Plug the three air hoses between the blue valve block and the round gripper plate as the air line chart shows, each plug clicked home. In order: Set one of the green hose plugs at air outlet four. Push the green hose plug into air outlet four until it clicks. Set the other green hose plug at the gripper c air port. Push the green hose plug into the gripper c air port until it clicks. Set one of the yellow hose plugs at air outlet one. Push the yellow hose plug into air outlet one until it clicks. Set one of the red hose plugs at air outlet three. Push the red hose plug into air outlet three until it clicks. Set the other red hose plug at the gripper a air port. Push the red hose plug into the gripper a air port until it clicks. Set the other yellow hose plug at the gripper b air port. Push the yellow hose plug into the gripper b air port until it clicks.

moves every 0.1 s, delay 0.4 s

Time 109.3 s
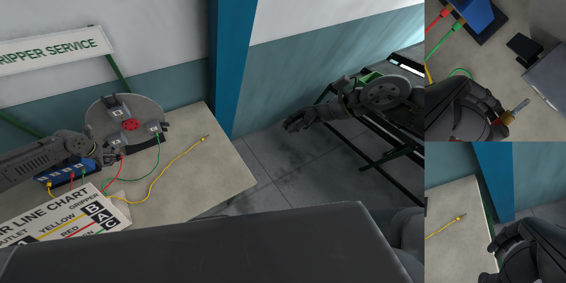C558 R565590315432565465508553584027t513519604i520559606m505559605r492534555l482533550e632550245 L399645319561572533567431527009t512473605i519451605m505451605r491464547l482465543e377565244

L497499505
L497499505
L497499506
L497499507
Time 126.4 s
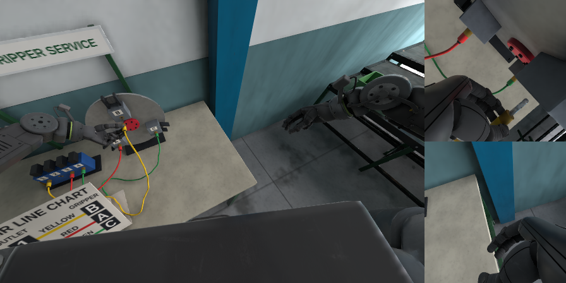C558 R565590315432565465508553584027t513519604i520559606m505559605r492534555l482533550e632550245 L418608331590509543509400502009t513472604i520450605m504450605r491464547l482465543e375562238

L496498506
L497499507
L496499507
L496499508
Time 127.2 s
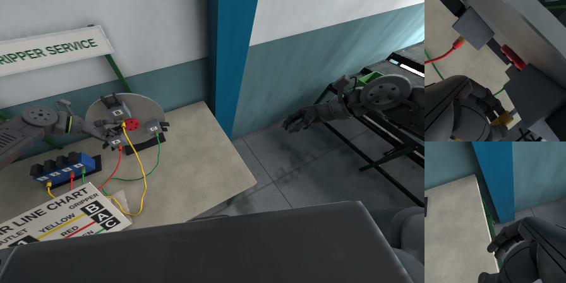C558 R565590315432565465508553584027t513519604i520559606m505559605r492534555l482533550e632550245 L415608335591509541508400505009t511472604i520450605m504450605r491464547l482465543e376565243

hold
L499500501t502490497i499505498m500505498
L500500499t499500500i500501500m500501500
L503500493t500501500i500499500m500499500
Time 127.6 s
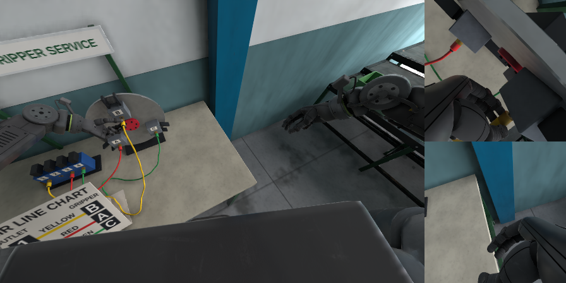C558 R565590316432565465508553584027t513519604i520559606m505559605r492534555l482533550e632550246 L415608337591509541508400505009t511472604i520450605m504450605r491464547l482465543e377566245

L507500486t500501500i500498500m500498500
L510500481t500501500i500498500m500498500
L511499479t500502500i500497500m500497500
L508499484t500503500m500497500
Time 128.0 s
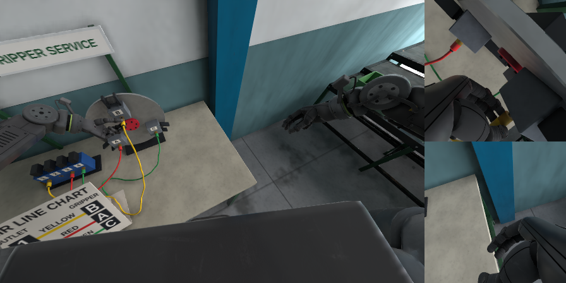C558 R565590316432565465508553584027t513519604i520559606m505559605r492534555l482533550e632550246 L415608337591509541508400504011t511473604i520450605m504449605r491464547l482465543e377566245

Lr500500501l500501502
Lt501501500i500499500m501499500r500501503l501502503
Li500499500r500503504l501502505
Lr500501505
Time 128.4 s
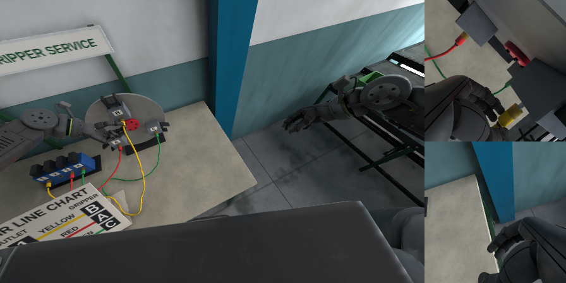C558 R565590315432565465508553584027t513519604i520559606m505559605r492534555l482533550e632550245 L417608332590509542508400504015t511475605i520447605m504447606r491464547l482465543e376563240

Ll500500503
Lr500500502l500500502
Lr500500502
L501500499t501500500l500500501
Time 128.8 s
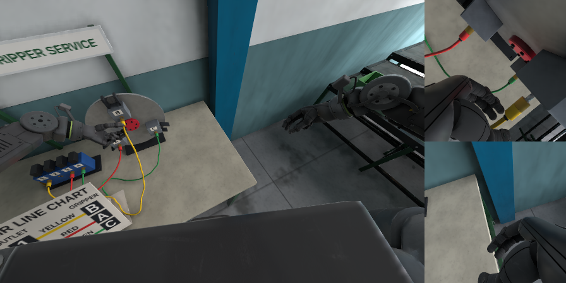C558 R565590315432565465508553584027t513519604i520559606m505559605r492534555l482533550e632550245 L418608330590509542508400504019t512477605i520445605m505445606r492466550l482467546e375563239

L501500499r500500502
hold
hold
hold
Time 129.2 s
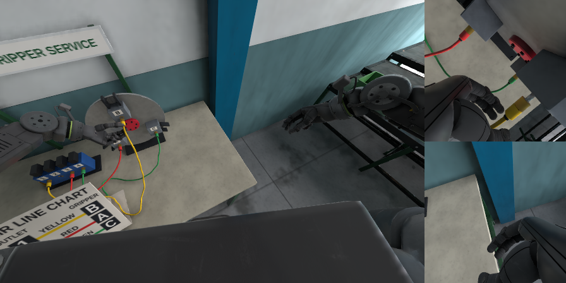C558 R565590315432565465508553584027t513519604i520559606m505559605r492534555l482533550e632550245 L418608330590509542508400504020t512477605i520445605m505445606r492466554l482467549e375563239

L501499498t500494500i500504500m500506500
L501499497
Lt500494500i500504500m500506500
Lt500495500i500505500m500506500
L500499499t500495500m500506500
Lt500495500i500505500m500506499
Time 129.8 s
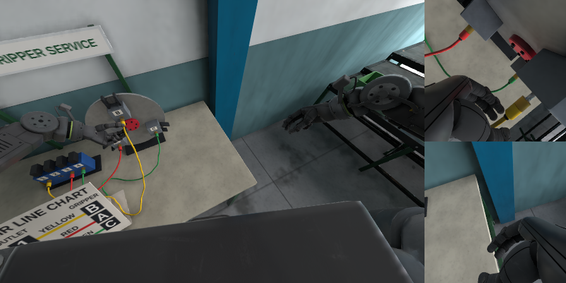C558 R565590315432565465508553584027t513519604i520559606m505559605r492534555l482533550e632550245 L419608330590509542508400504015t513475605i520447605m505448606r492466555l482467550e375563239

L500499501t500493499i500505500m500507499
L499499502t500492499i500505500m500508498
L498500506t500497499i500506499m500504498
L496499509t500493498i500503499m500505497
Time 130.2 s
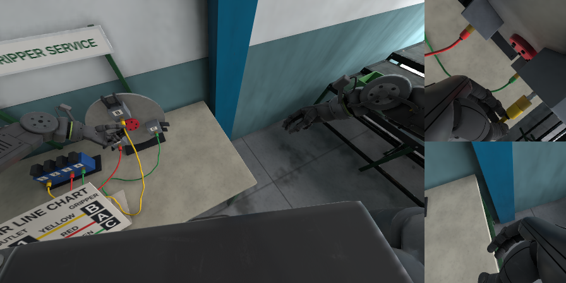C558 R565590315432565465508553584027t513519604i520559606m505559605r492534555l482533550e632550245 L419608329590509542508400504005t513470605i520452605m505453607r492466555l482467550e375562238

L495499512501500500500t501482494i498508497m499511495r500500499l501500499
L494499514t505471488i496512495m498516492r500500497l501500498
L493499515t507464482i495516492m497519489
L493499515l500500498
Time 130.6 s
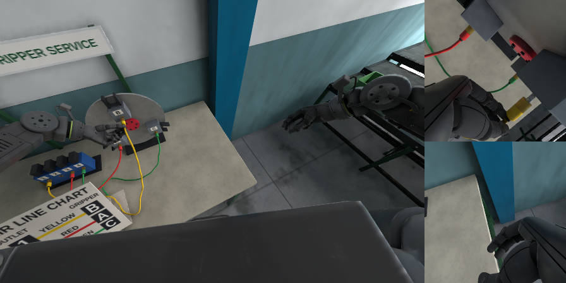C558 R565590316432565465508553584027t513519604i520559606m505559605r492534555l482533550e632550246 L418608331591509541508400505003t512471606i521455606m506454607r492466555l482467550e375563239

L493499515r500500498l500500498
Li495515493r500500498
Lr500500498l501499498
Lr500500498
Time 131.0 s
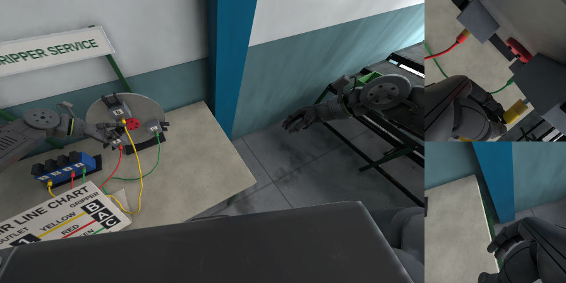C557 R565590316432565466507553585027t513519604i520559606m505559605r492534555l482533550e631551247 L417609334591509540508400504001t510469605i520456606m506455607r492466553l482467548e375565243

L496498508r500500498l500500498
Lr500499498l500500498
hold
Lr500499499l500499499
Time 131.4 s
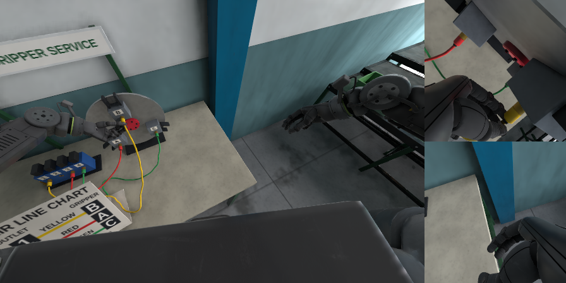C557 R565590316432565466507553585027t513519604i520559606m505559605r492534555l482533550e631551247 L416609335591509540508400504001t510469605i522457605m506455607r492467551l482466546e376566244

L497498506r500499499
L499498502
L501498499
L502498497r499499499
L502498496
L502498496
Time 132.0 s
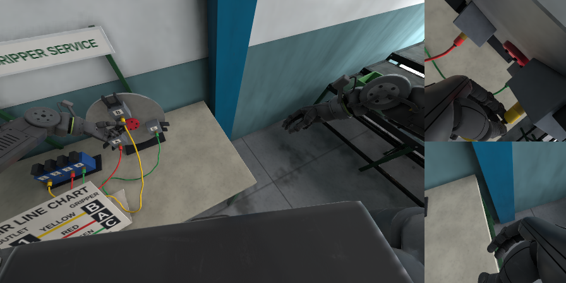C557 R565590316432565466507553585027t513519604i520559606m505559605r492534555l482533550e631551247 L416609335591509540508400505001t510469605i522457605m506455607r492466548l482466543e376566245

hold
hold
hold
L501498497t506467484i494512494m498517490
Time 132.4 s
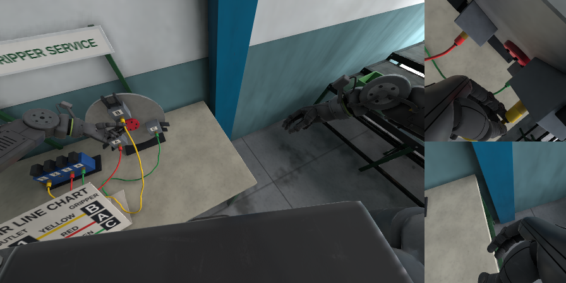C558 R565590316432565465508553584027t513519604i520559606m505559605r492534555l482533550e632550245 L417609333591509541508400504001t510469605i522457605m506455607r491464547l482465543e376564241

L500498497t504481492i496505497m499507494r500500501l500500501
L497498495t503501498i498492500m500493498r500502506l500501503
L493498493t503511499i500486500m500486498r500502507l501502506
L485497488t503514500i500485500m499486499l500501503
L477495483t501512500i499490500m499490500r500500504
L476489476498498501500t500505500i499497500m500497500l500500501
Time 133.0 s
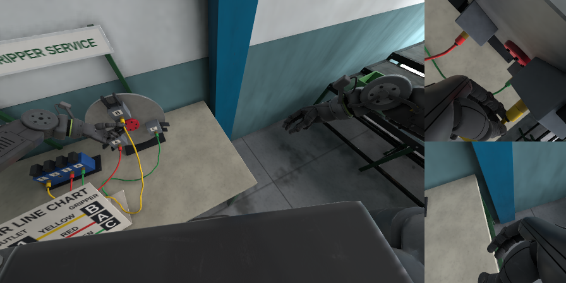C558 R565590315432565465508553584027t513519604i520559606m505559605r492534555l482533550e632550244 L417608332591509542508400504001t510469605i521455606m505455607r491464547l482465543e376564240

L478481471497497503500t499500500l501501502
L484476465497497504500m500501500
L488474464498499503500t500499500
L490475469500501503500
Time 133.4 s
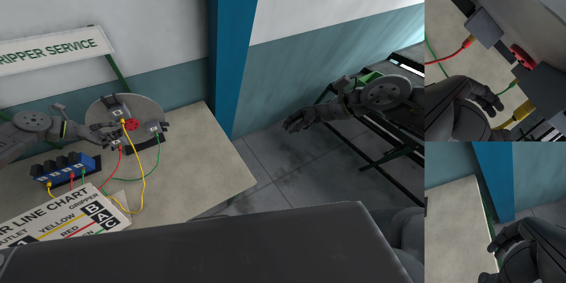C558 R565590315432565465508553584027t513519604i520559606m505559605r492534555l482533550e632550245 L413608329591509541508400504027t513480604i520441606m505440605r491466554l482467548e375562238

L491478477501502503500l500499501
L494485487502502503500
hold
L499497497
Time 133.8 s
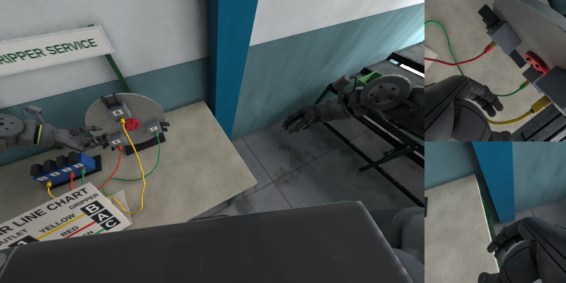C558 R565590315432565465508553584027t513519604i520559606m505559605r492534555l482533550e632550245 L406601319589514544512401507027t512481604i520441606m505440605r491466556l482468549e374553227

L500499498500500500500
hold
hold
hold
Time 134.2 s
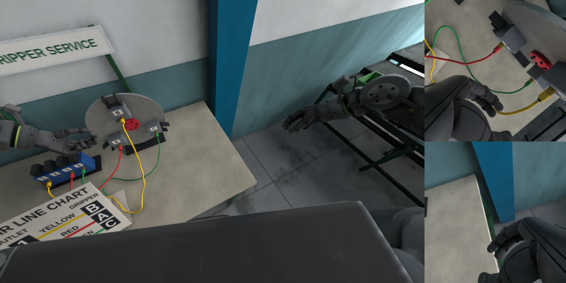C558 R565590316432565465508553584027t513519604i520559606m505559605r492534555l482533550e632550246 L404596314589516543515401505027t513480604i520441606m505440605r491466556l482467550e374547222

hold
hold
hold
hold
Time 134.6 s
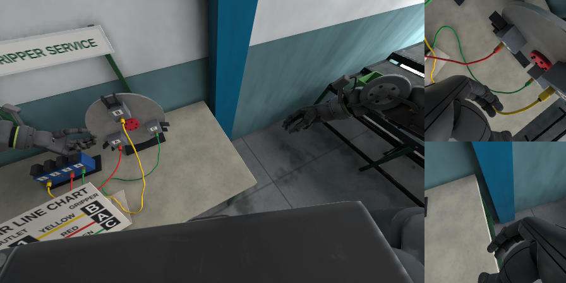C558 R565590315432565465508553584027t513519604i520559606m505559605r492534555l482533550e632550245 L404596313589516543515401505027t513480604i520441606m505440605r491466556l482467550e374547222

hold
hold
hold
hold
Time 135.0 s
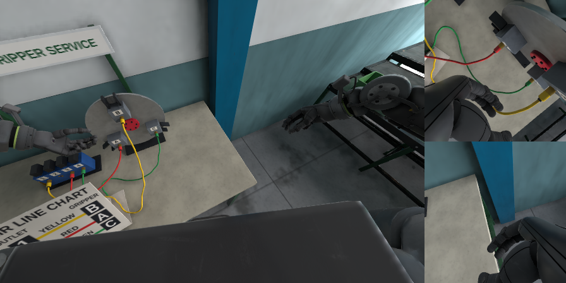C558 R565590315432565465508553584027t513519604i520559606m505559605r492534555l482533550e632550245 L404596313589516543515401505027t513480604i520441606m505440605r491466556l482467550e374547222

hold
hold
hold
hold
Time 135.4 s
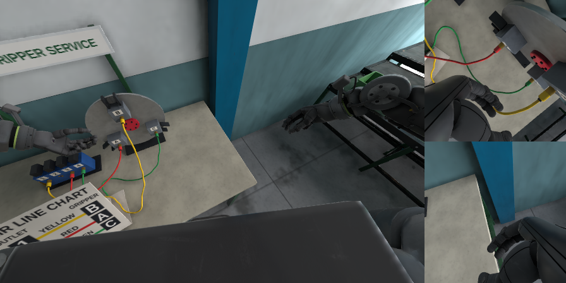C558 R565590315432565465508553584027t513519604i520559606m505559605r492534555l482533550e632550245 L404596313589516543515401505027t513480604i520441606m505440605r491466556l482467550e374547222

done
